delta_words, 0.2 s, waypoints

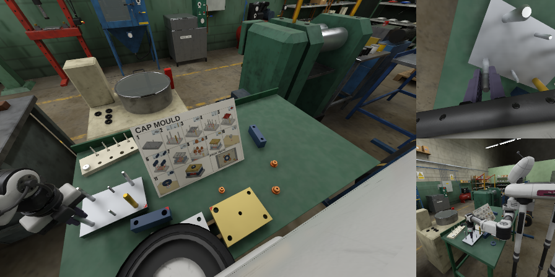R -402 507 135, 0 100 0, 46 0 89, 13. Base. Head -26 47. Camera 606, 0 73 68, 100 0 0

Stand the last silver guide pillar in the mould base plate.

R down 7 close 13
